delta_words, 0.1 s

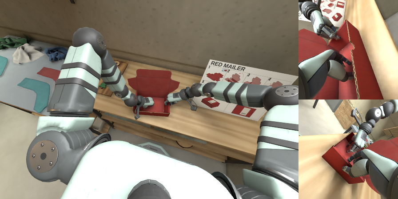R 129 632 303, -11 99 1, -99 -11 8, 0, tips 12 35 103, 15 56 103, 5 38 52, -8 37 47. L -5 667 301, -4 99 10, -93 0 -36, 15, tips 12 -20 105, 12 -59 105, 6 -36 62, -8 -34 55. Base. Head 18 62. Camera 1462, 0 88 47, 100 0 0

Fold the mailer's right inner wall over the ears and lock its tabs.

R right 1 down 10 near 2 tipnear 1 tipright 8 open 1t506532478i502475489m500500500r500500500 L left 3 down 10 tipaway 0 close 15t503495500i501502500m500501500r500500500
